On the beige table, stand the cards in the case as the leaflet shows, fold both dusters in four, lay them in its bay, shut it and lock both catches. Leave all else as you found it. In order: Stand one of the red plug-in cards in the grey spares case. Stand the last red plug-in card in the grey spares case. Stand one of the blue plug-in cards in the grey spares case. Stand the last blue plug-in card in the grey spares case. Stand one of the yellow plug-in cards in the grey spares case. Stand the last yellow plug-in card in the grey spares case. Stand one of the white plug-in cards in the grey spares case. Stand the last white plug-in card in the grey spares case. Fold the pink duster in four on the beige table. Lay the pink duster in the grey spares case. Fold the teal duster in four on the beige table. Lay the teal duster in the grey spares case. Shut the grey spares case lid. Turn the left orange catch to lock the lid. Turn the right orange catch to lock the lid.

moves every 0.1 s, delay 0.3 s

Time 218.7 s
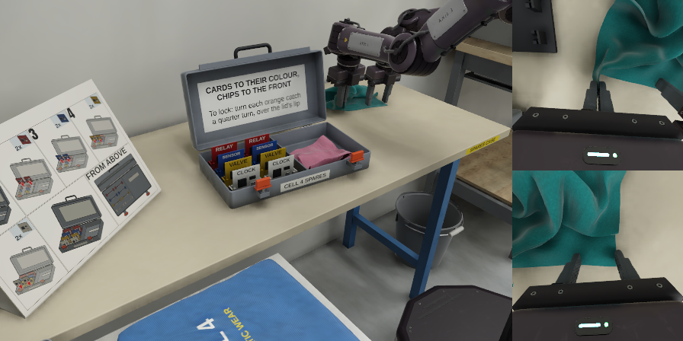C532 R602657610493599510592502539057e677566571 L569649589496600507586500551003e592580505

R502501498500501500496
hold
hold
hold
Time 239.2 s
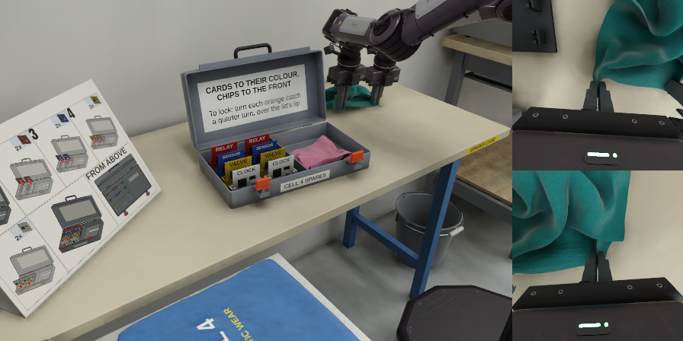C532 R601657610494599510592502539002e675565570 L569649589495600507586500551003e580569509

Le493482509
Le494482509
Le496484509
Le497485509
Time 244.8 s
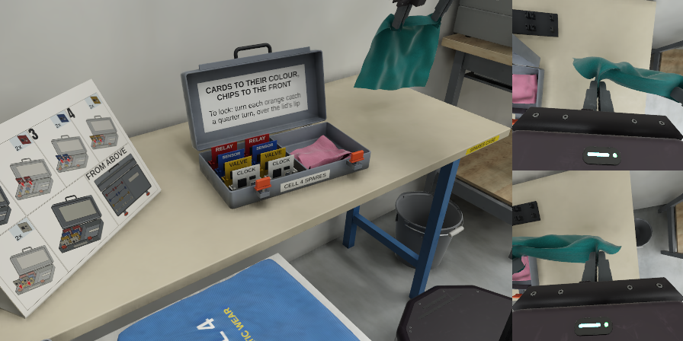C532 R632584595475594525586509551002e717516602 L599584575490594533585491552003e556506501

hold
hold
hold
hold
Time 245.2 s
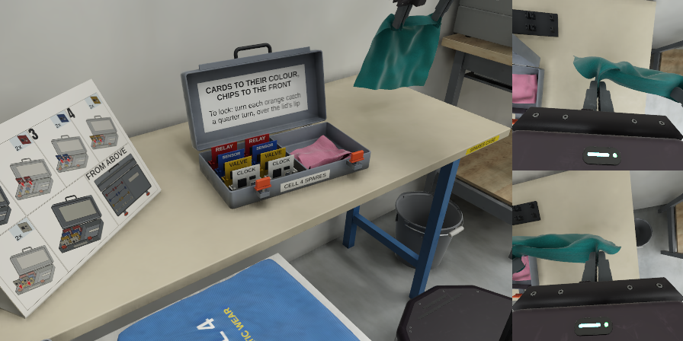C532 R632584594475594525586509551002e717516602 L599584575490594533585491552003e556506501

hold
hold
hold
hold
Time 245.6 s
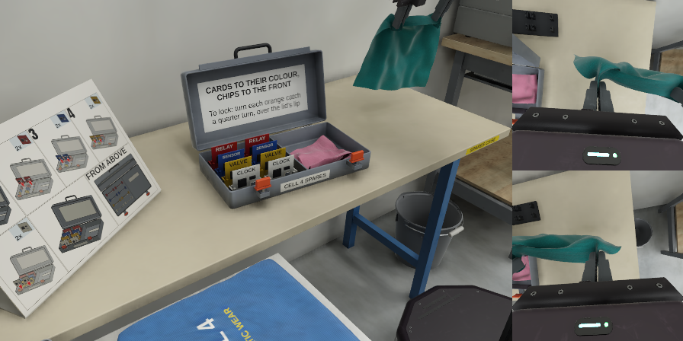C532 R632584594475594525586509551002e717516602 L599584575490594533585491552003e556506501

hold
hold
hold
hold
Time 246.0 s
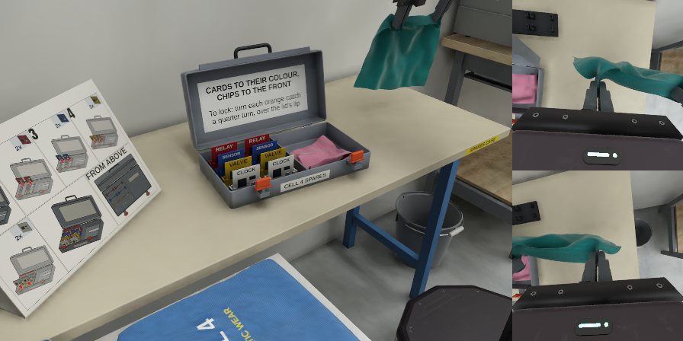C532 R632584594475594525586509551002e717516602 L599584575490594533585491552003e556506501

hold
hold
hold
hold
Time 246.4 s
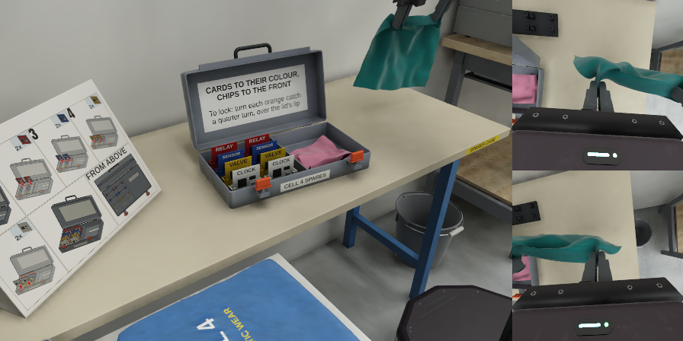C532 R632584594475594525586509551002e717516602 L599584575490594533585491552003e556506501

hold
hold
hold
hold
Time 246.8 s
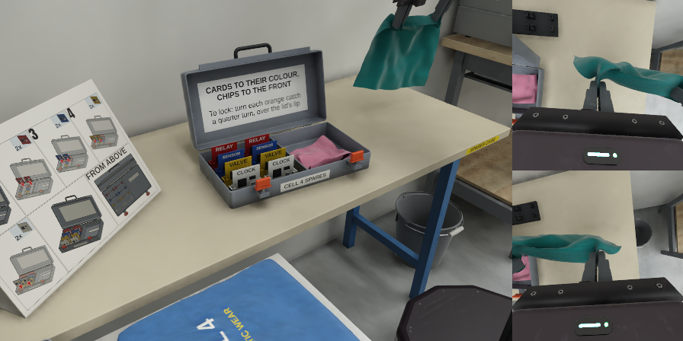C532 R632584594475594525586509551002e717516602 L599584575490594533585491552003e556506501

R501502497e500497500 L502503498
R502506496e500497500 L503506496
R503510494500500499500e498498500 L504510494499500500500
R505514492499499499500e498505500 L504514492
R505515492499499499500e500514501 L504515492499501500500
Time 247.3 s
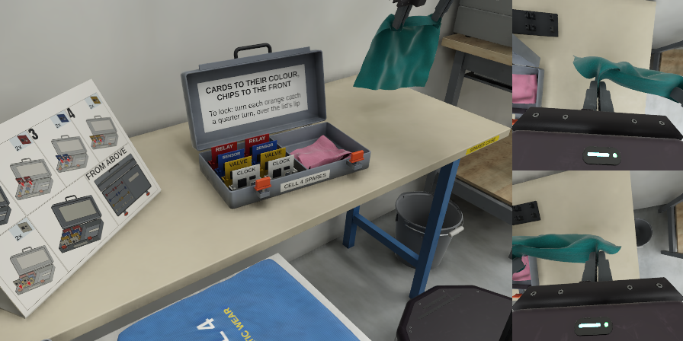C532 R632585594475594525586509551002e717515602 L600585574490594533585491552003e556506501

R505515493499500499500e499518501 L505515493499501500500
R504515493499500499500 L505515493498500500500e500514505
R503515494499500499500 L504515494e500513504
R500513500499500499500e497503501 L500513500499500500500
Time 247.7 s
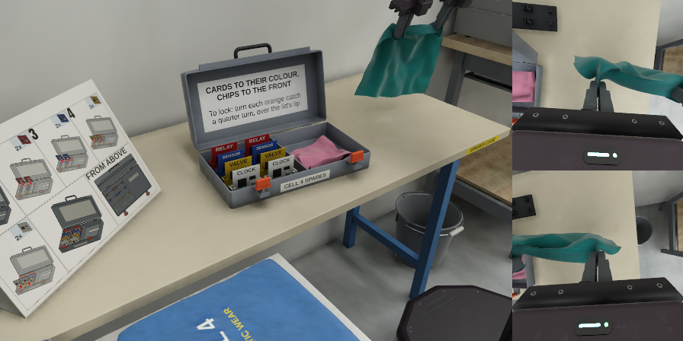C532 R634591591477594524585508551002e717520602 L601591572490594531586492551003e556509502

R497513506499500499500e497501500 L496512506499500499500
R494512510499499499500 L494512510498500499500
R493512511498499499500 L493513511498500499500
R494512511 L493512511499500499500
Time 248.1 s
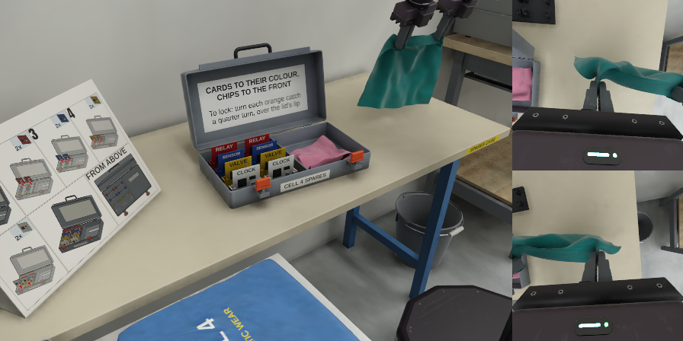C532 R634597591479595522586507551002e716522602 L602597571490595529586493551003e556513503

R494512511499500500500 L494512510499500499500
R494512510498500499500 L494512510499500499500
R495513509498500499500 L494513510498500499500
R495514509498500499500 L495514509498500499500
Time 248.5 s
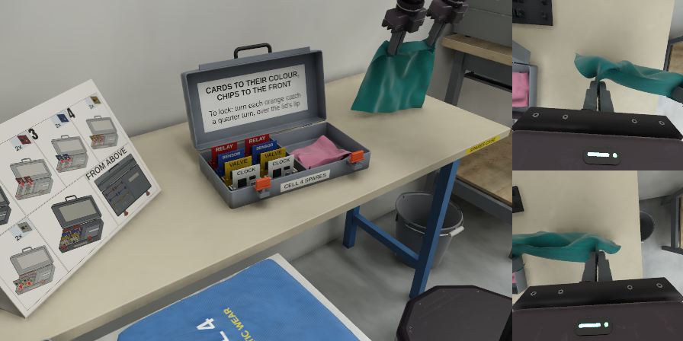C532 R631603596480596520585507552002e714524602 L598604576491596526585493552003e557516506

R495514509498500499500 L495514509498500499500
R495515508498500499500 L495515508498501499500
R495515508498499499500 L496515508498501498500
R495515508498499499500 L496515508
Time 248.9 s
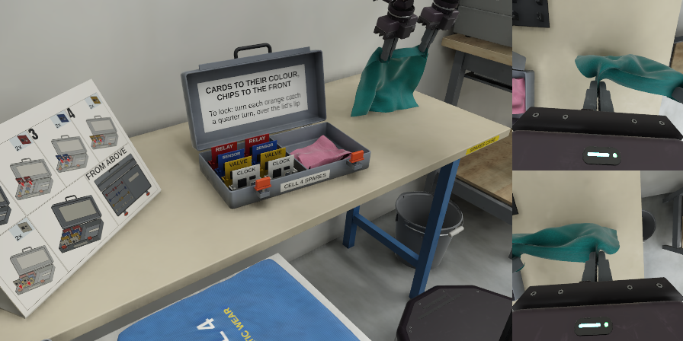C532 R628610601482597516586507551002e711528601 L595610581493597523585494552003e559520509

R496515508498500499500 L495514508499500499500
R495514508498500499500 L495514508498500499500
R495513508498500499500e485504497 L495514508498500499500
R495513509499500499500e486503497 L494513509499500499500
